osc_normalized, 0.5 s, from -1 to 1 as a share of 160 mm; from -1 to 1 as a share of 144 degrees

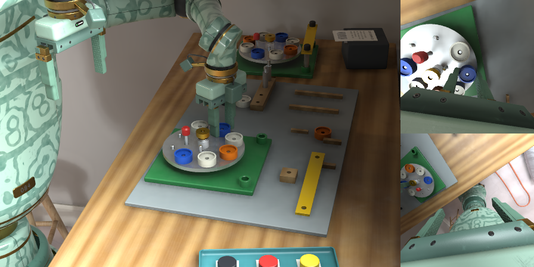R 349 12 295, 0 0 -100, 0 -100 0, 110. L 436 334 63, 0 -1 -100, 18 98 -1, 37. Base. Camera 1135 -722 794, -50 70 -51, 82 57 -4

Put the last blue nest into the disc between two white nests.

[0.000, 0.000, 0.000, 0.000, 0.000, 0.000, -1.00, -0.007, 0.000, -0.003, 0.000, 0.000, 0.000, 0.09, 0.000, 0.000, 0.000]
